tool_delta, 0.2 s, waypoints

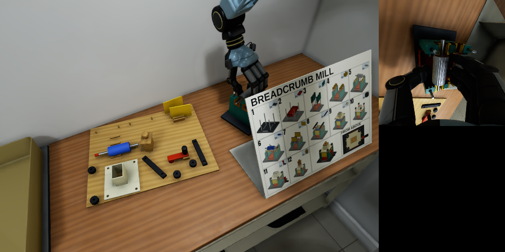R 182 543 650, 29 91 -31, 65 -42 -64, 49, tips 0 -38 176, 30 33 178, 0 34 178, -30 33 178. Base. Camera 653, -6 74 67, 100 8 0

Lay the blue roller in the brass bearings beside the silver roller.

R500501497500500500498t500503500i500500500m500500500r500500500
